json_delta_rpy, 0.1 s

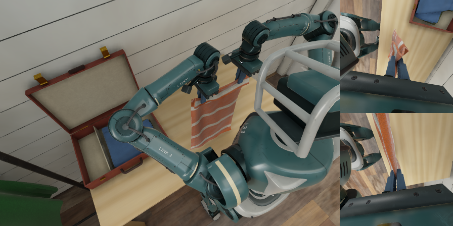R 314 -95 445, 1 0 -100, 100 0 1, 4. L 314 91 448, 1 0 -100, 100 1 1, 8. Base. Camera -14 360 1006, 51 -20 -84, -49 -87 -9

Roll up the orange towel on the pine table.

{"right": {"position": {"x": -0.1, "y": -0.2, "z": 0.9}, "grip": 0.00}, "left": {"position": {"x": -0.1, "y": -0.1, "z": 0.9}, "grip": 0.05}}
